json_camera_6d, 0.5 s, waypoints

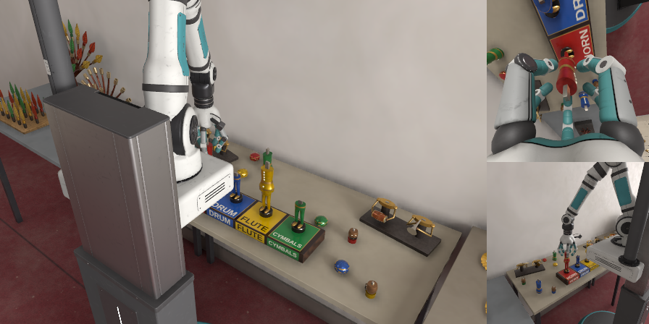R -121 -51 1403, 0 84 54, -94 -18 29, 59, tips 0 -39 146, 35 -11 146, 21 29 147, -22 30 146, -35 -11 147. Base. Camera 905, 0 -85 -53
{"arm": {"position": [-0.121, -0.051, 1.403], "rotation": [-0.339, 0.505, -0.793, -0.941, -0.180, 0.288], "gripper": 0.059, "thumb": [0.000, -0.039, 0.146], "index": [0.035, -0.011, 0.146], "middle": [0.021, 0.029, 0.147], "ring": [-0.022, 0.030, 0.146], "little": [-0.035, -0.011, 0.147]}, "base": [0.000, 0.000, 0.000]}

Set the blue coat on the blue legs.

{"arm": {"position": [-0.122, -0.070, 1.392], "rotation": [-0.339, 0.506, -0.793, -0.941, -0.180, 0.288], "gripper": 0.063, "thumb": [0.000, -0.040, 0.146], "index": [0.037, -0.012, 0.146], "middle": [0.022, 0.031, 0.147], "ring": [-0.023, 0.031, 0.146], "little": [-0.037, -0.012, 0.146]}, "base": [0.000, 0.000, 0.000]}
